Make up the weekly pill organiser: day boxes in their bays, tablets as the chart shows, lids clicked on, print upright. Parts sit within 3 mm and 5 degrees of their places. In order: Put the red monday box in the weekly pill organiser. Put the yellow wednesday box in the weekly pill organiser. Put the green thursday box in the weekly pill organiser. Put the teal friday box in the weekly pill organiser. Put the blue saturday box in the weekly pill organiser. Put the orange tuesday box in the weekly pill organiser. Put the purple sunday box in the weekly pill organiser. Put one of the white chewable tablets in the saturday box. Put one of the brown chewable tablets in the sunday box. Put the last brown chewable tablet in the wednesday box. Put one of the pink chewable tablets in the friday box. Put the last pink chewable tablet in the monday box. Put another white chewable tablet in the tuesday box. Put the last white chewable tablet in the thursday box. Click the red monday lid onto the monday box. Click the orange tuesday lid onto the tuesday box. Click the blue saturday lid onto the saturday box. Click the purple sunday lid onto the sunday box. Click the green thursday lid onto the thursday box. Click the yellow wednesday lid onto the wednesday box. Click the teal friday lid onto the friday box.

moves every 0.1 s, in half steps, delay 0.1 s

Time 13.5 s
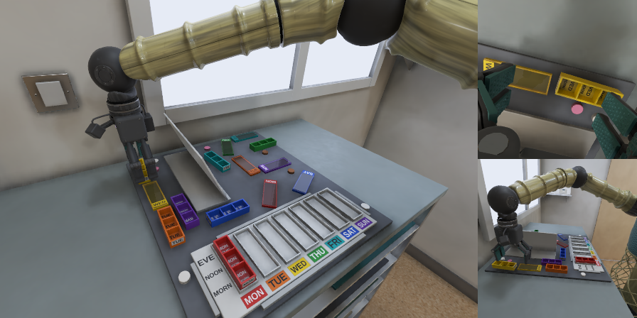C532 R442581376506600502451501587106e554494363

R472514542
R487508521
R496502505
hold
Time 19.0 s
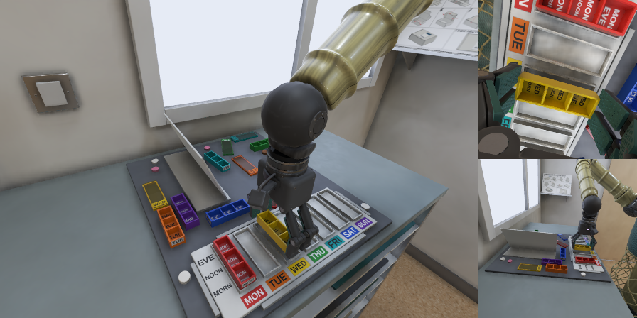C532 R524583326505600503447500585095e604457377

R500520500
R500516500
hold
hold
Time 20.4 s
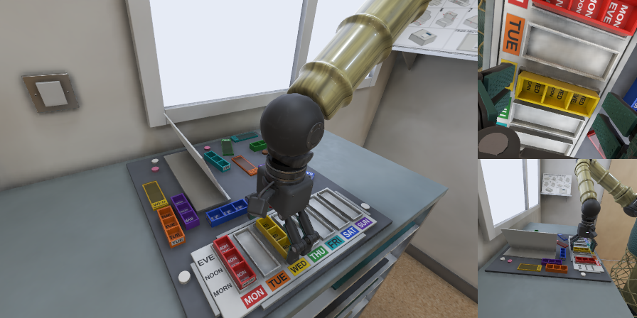C532 R524584327505600504445500584107e606458378

R504480589500460500500e567530542
R503490606500454500500e570536545
R503494606499452502500e565536539
R503494604499452502500e563536534
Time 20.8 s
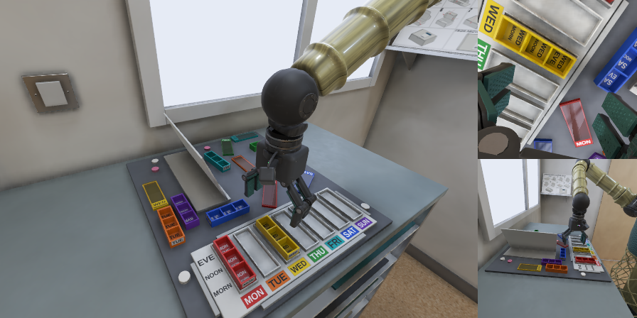C532 R525580346503600504423500564106e620465387

R503496606500452500500e559538531
R503498606500452500500e552542529
R503498606499452502500
R503498604499452502500
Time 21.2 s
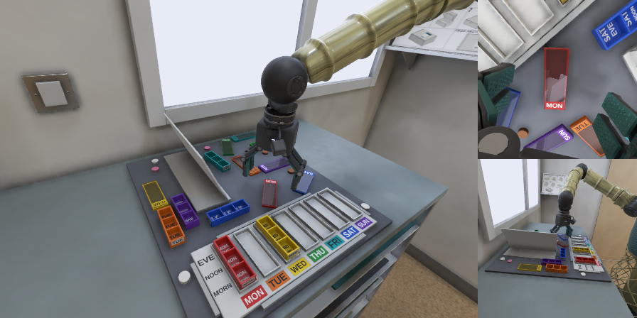C532 R526580370501600503405500531107e633474394

R503500604500452500500
R501500603498452499500e530536518
R503502606498452499500e528538517
R505504606500452500500e519536514
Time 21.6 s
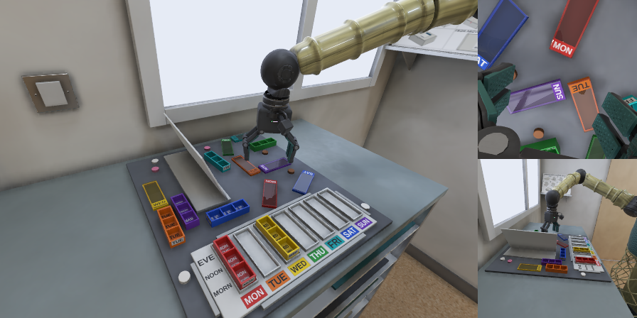C532 R527580393500600501400501495106e640482397

R503504606499450502500
R502506601500452500500
R501508597502454501500
R501512578502464501500
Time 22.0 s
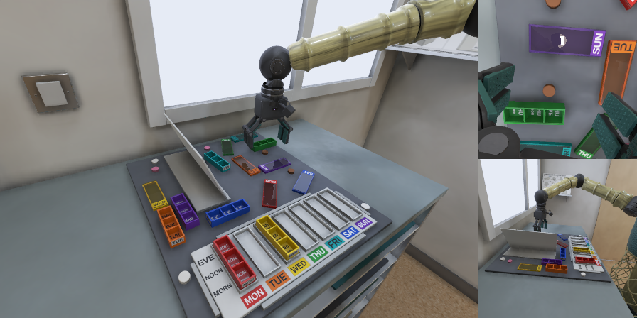C532 R528581416500600499408500460106e641488400

R500512552502476501500e496522507
R499508523502488501500
hold
R499498497
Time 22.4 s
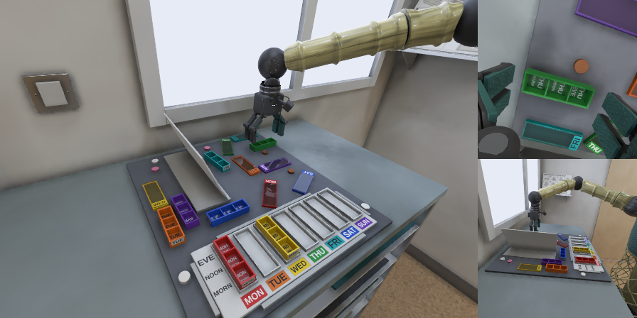C532 R528583426500600499416499446107e640492401

hold
hold
hold
R499498497
R497498497
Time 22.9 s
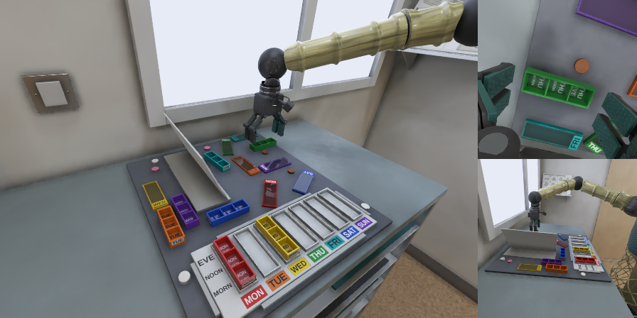C532 R528583426500600500416500446107e640491401

hold
hold
hold
R501512498
